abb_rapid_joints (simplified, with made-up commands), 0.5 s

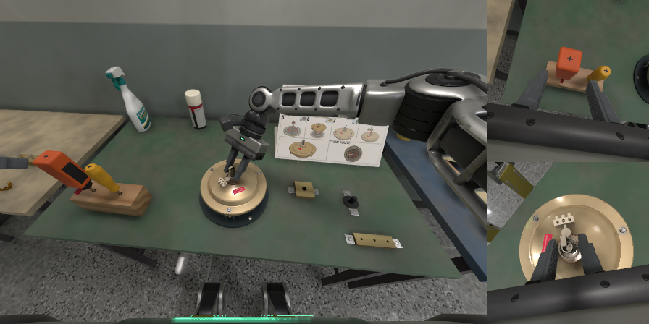R joints 89 16 -104 78 128 -69 95, 407 31 123, -41 40 -82, 70 71 0, 30. L joints 99 121 -84 129 -86 65 1, 321 456 266, 62 -7 -78, -11 -99 0, 56. Torso joints 385. Base. Head 0 49. Camera 118 0 495, 66 0 -75, 0 -100 0
T_ROB_R: MoveAbsJ [88.7,16.4,-104.2,77.9,127.6,-69.1,94.9], v10, fine, tool0;
T_ROB_R: g_MoveTo 29.9;
T_ROB_L: MoveAbsJ [98.9,121.3,-83.6,128.6,-85.9,65.5,1.4], v10, fine, tool0;
T_ROB_L: g_MoveTo 55.7;
Set_torso [384.6];
Set_base [0.0,0.0,0.0];
Set_head [-0.1,48.6];

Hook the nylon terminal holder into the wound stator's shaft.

T_ROB_R: MoveAbsJ [87.8,16.1,-104.4,77.5,127.0,-68.6,94.6], v20, fine, tool0;
T_ROB_R: g_MoveTo 26.1;
Set_head [0.0,48.5];
